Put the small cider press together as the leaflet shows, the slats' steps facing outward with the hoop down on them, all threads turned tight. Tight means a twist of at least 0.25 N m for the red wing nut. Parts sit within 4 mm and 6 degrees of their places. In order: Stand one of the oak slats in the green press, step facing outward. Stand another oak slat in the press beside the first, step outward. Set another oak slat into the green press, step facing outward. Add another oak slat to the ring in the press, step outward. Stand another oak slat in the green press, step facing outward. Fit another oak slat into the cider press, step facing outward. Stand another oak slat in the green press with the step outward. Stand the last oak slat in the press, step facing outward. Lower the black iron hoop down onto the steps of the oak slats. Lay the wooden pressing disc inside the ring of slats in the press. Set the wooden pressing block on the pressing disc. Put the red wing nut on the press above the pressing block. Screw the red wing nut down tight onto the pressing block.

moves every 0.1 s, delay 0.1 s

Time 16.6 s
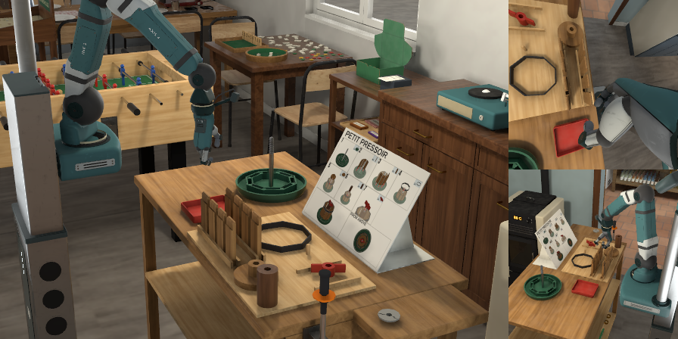C522 R468692769531580552460560431022t516521606i517572608m506544574e394578781

R489522487500546500500
R493536491500532501500
R497545495500517501500
R499541498500507500500
R499529500
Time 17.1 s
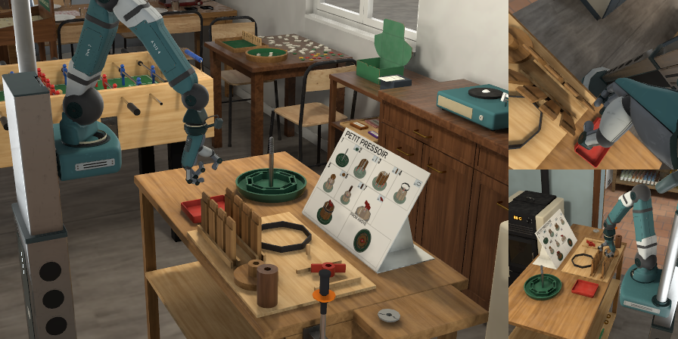C522 R466708763554580526428560465022t516521606i517572608m506544574e401580779

R498515501
hold
hold
hold
Rt499511500m499499495
hold
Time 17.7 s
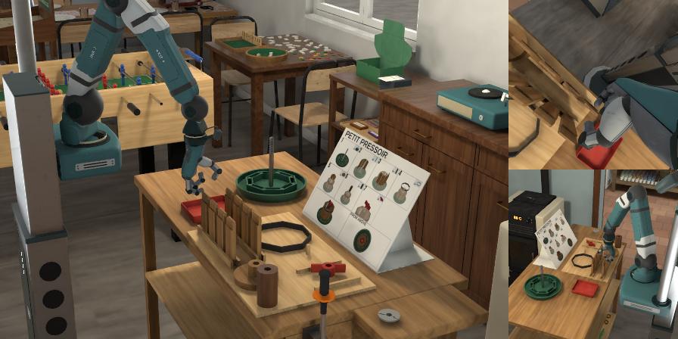C522 R465714763554580526428560465022t516521606i517572608m506544574e407582777

Rt500511500
Rt500507500m500499496
hold
Rt500502501m500499497
Rt500500502m500498497
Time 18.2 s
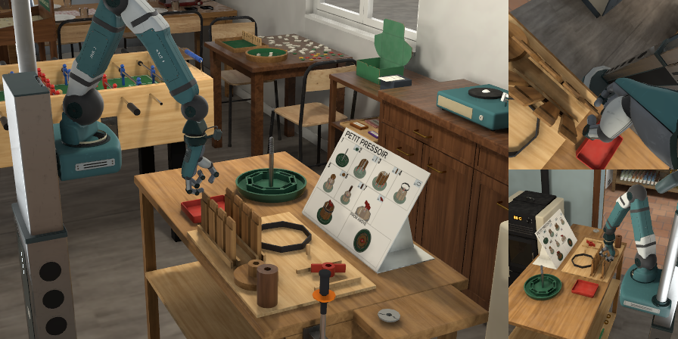C522 R465714763554580526428560465008t516535607i517572608m506542567e407582777

Rt499499503m500498497
Rt499499504
hold
Rt499499503
Rt499499503
R500501499
R499508499t499499502
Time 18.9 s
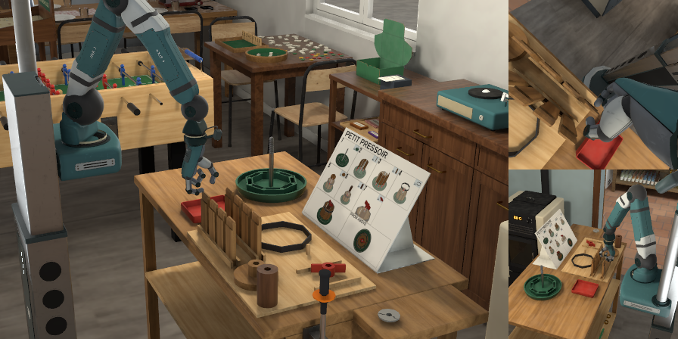C522 R465714763554580526428560465009t514533613i517572608m506540564e407582777

R498517499
R498524499t499499502
R499527499
R501523500
R502516501t499500501
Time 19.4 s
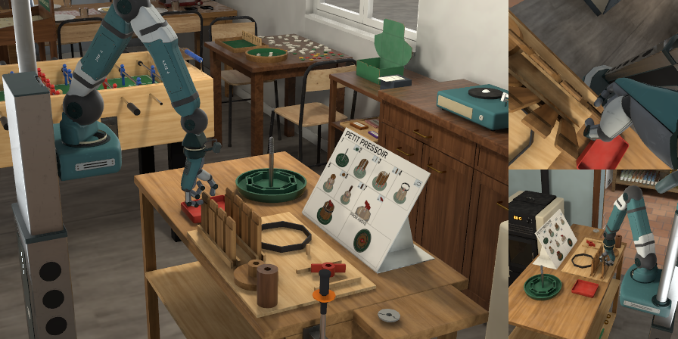C522 R465725763554580526428560465010t513531616i517572608m506540564e417588774

R501508501t499499501
hold
Rt500499501
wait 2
Rt502509500
Rt502512498
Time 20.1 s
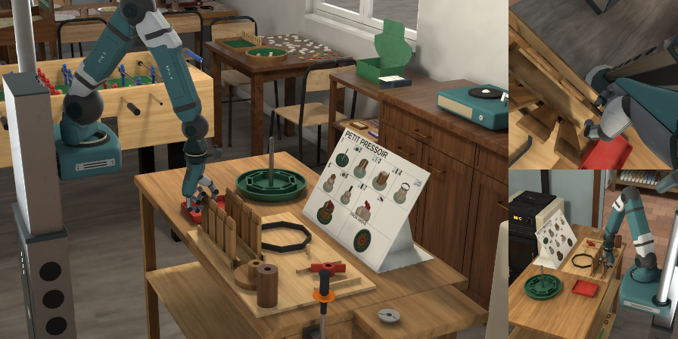C522 R465728763554580526428560465011t512530617i517572608m506540564e419589774

Rt502512498
Rt502512497
Rt503512497
Rt503512497
Rt502512496
